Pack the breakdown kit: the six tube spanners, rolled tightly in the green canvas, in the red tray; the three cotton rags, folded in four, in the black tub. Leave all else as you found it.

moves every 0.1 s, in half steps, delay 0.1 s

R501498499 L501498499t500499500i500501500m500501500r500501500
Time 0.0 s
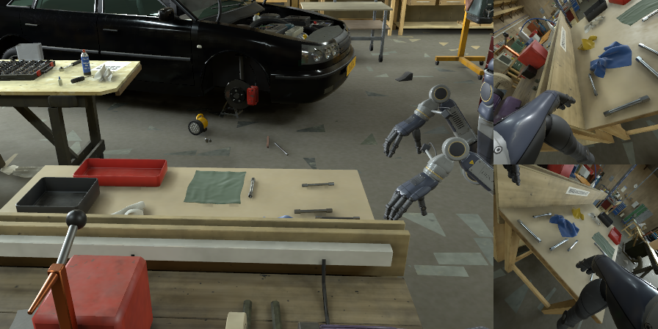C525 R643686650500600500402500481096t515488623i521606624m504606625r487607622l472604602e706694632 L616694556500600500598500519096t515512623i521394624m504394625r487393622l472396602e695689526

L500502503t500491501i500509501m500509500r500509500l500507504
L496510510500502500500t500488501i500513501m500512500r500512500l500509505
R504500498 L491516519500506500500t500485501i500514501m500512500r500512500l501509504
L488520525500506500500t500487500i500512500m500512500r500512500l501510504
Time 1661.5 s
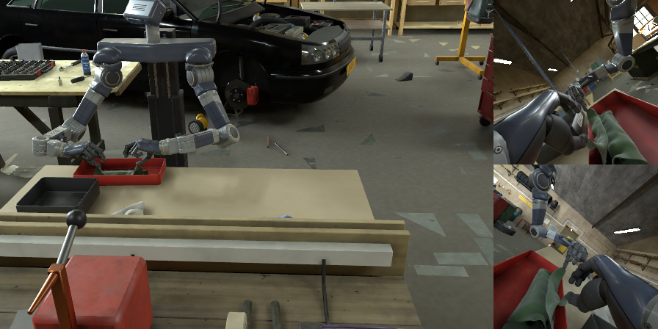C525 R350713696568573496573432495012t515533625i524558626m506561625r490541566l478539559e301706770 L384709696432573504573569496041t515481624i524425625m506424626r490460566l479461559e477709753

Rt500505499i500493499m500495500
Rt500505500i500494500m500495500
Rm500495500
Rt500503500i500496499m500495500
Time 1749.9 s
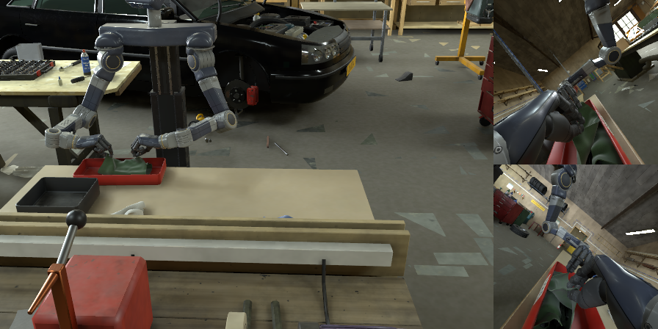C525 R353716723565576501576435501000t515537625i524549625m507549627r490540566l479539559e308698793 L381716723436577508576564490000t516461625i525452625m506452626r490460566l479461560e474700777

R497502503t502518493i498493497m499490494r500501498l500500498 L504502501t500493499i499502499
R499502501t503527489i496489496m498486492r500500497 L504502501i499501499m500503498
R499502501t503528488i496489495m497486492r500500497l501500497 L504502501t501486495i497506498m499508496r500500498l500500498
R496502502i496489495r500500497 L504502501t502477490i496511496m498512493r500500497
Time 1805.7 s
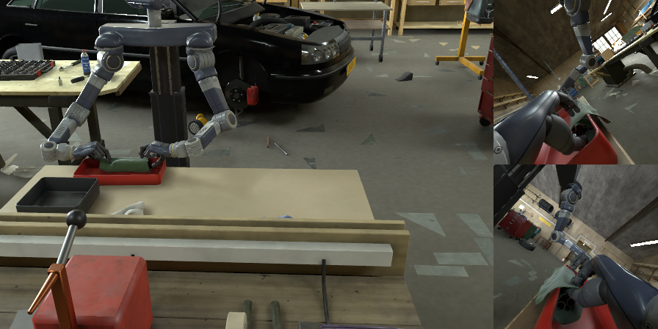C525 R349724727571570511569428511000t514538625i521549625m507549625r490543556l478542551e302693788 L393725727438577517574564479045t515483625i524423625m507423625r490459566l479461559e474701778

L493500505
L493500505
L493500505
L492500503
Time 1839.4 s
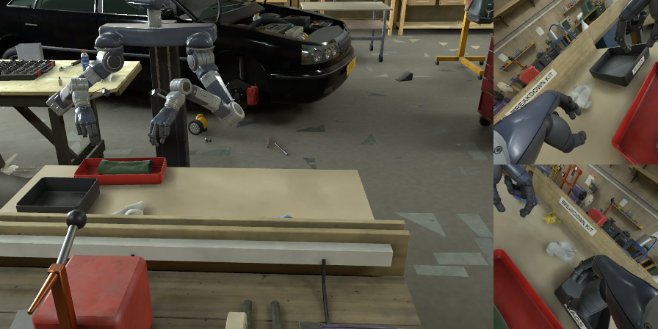C525 R349687691507599488528486405031t515524624i524570625m506570625r490541566l478539559e289673774 L414687687491599489539513591030t515476624i524431625m506430625r490460566l478460560e482683754

R512484475505528507500 L512486475505472491500
R509488484504520504500 L509488481504478493500
R505492491503514503500 L505492488501486496500
R503494497500508503500 L501496496
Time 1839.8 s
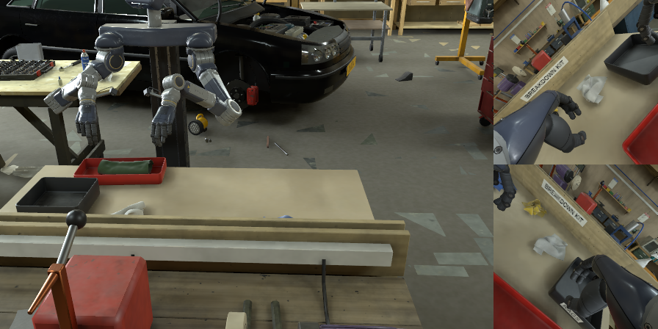C525 R351685686502600491513491401031t515524624i524570625m506570625r490541566l478539559e292669765 L416685682497600491523509597030t515476624i524431625m506430625r490460566l478460560e479679748

L503498500500498500500
hold
R501500501 L500498503
R501500501
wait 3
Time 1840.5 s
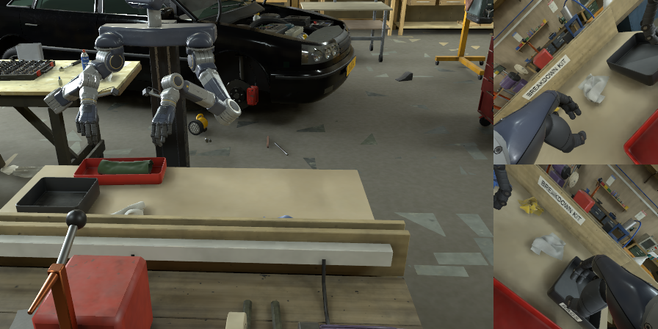C525 R351685686501600490511490401031t515524624i524570625m506570625r490541566l478539559e293668764 L416685682497600492523509597030t515476624i524431625m506430625r490460566l478460560e479678748

hold
R500500503
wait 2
R500498503
hold
B501500500
B508496500
B519490501
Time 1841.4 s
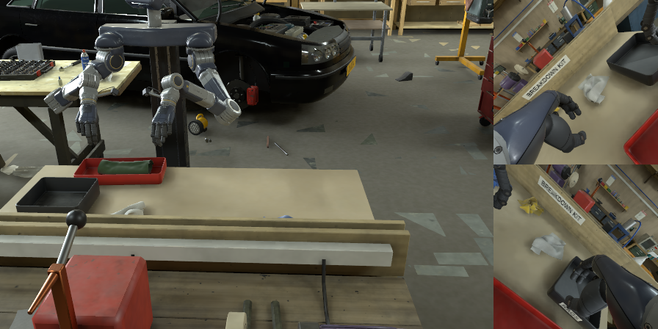C525 R351684686501600490511490401031t515524624i524570625m506570625r490541566l478539559e292668763 L416685682497600491523509597030t515476624i524431625m506430625r490460566l478460560e479678747

B528486501
B529486501
B522490500
hold
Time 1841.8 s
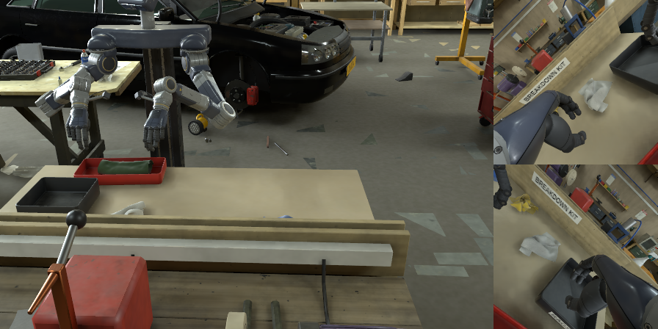C525 R343686672501600491512491401031t515524624i524570625m506570625r490541566l478539559e286668752 L409686668498600492522508597030t515476624i524431625m506430625r490460566l478460560e473678736

hold
hold
R505496507500500500500
hold
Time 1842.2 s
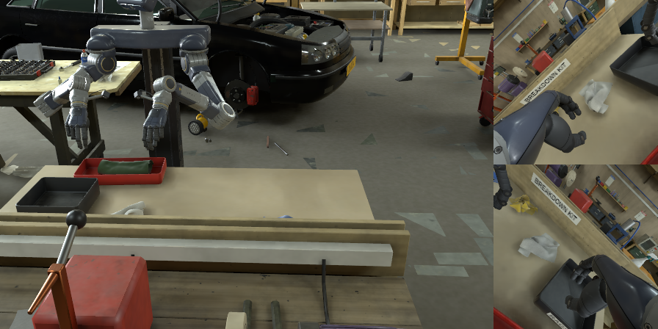C525 R345684676501599490512490401031t515524624i524570625m506570625r490541566l478539559e286668752 L410684672497600491522509597030t515476624i524431625m506430625r490460566l478460560e473678736

hold
hold
hold
hold
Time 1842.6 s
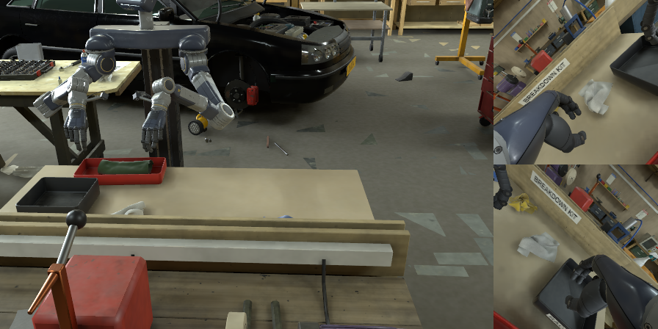C525 R344685674501600491512491401031t515524624i524570625m506570625r490541566l478539559e286668752 L409685670498600492523509597030t515476624i524431625m506430625r490460566l478460560e473678736

hold
R500502500 L500502500
R500512500e501510499 L500512500e499510499
R501526501e501526499 L499526501e499526499
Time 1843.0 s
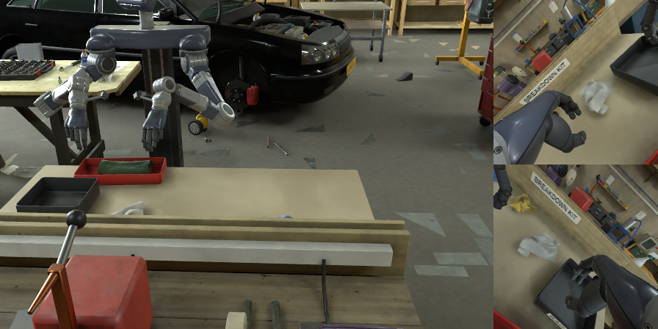C525 R344686674501600491512491401031t515524624i524570625m506570625r490541566l478539559e286669752 L409686670497600492522509597030t515476624i524431625m506430625r490460566l478460560e473679736

R500538503e501540499 L500538503e500538500
R500548503e501546501 L500548503e500546503
R500550503e503548503 L503550503e499548504
R501544501e503544500 L501544501e499544501
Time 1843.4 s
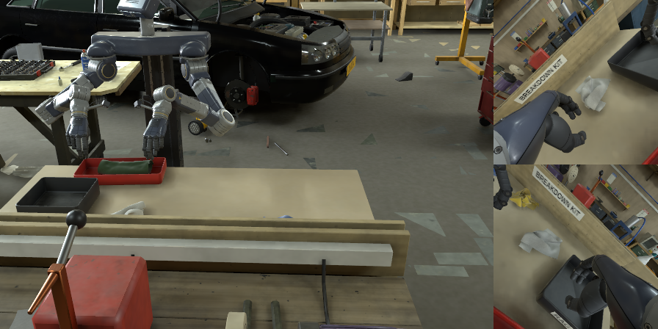C525 R344696674501600491512491401031t515524624i524570625m506570625r490541566l478539559e286679752 L409696670498600492522509597030t515476624i524431625m506430625r490460566l478460560e473689737

R501538501e501540499 L500538503e499540499
R500536503e500538497 L500536503e500538497
R500538503e501540499 L500538503e500540497
R500540503e501540499 L501540501e499540499
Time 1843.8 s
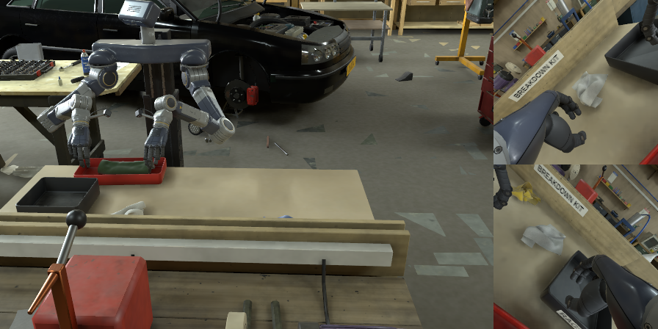C525 R344705674501600491512491401031t515524624i524570625m506570625r490541566l478539559e286688752 L409705670497600491522509597030t515476624i524431625m506430625r490460566l478460560e473698737

R501532501e501536496 L501534501e498536496
R501518501e500524492 L500518503e500524492
L500504503
R500498503
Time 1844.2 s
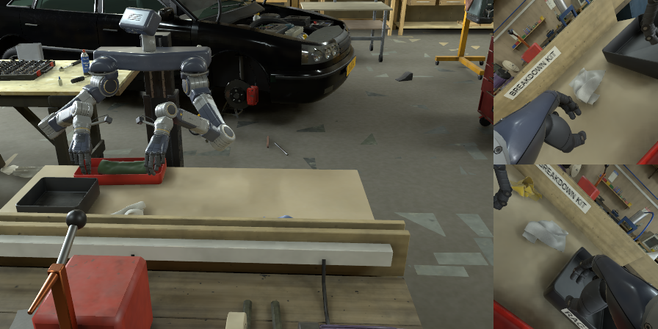C525 R345710674501600491512491401031t515524624i524570625m506570625r490541566l478539559e286693751 L409710670498600492522509597030t515476624i524431625m506430625r490460566l478460560e473703735

hold
hold
hold
R501498496500498500500t500499500i500501500m500501500 L497502494500508500500t500501500i500499500m500499500
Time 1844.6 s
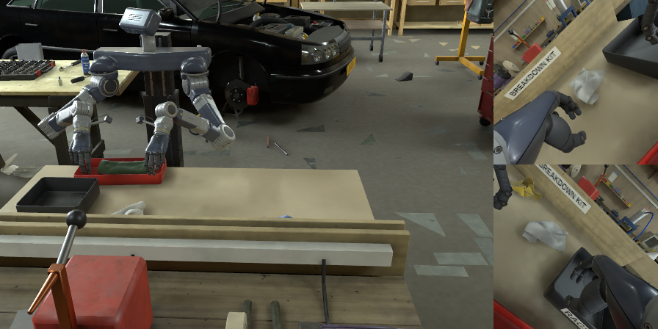C525 R344710674501600491512491401031t515524624i524570625m506570625r490541566l478539559e286693752 L409710670497600492522509597030t515476624i524431625m506430625r490460566l478460560e473703736

R501494490501496501500 L490506488500518497500
R501492484503496500500 L487508482500524497500
R501490482503496500500 L484510479500530497500
R502490480501494501500 L483508477500532497500
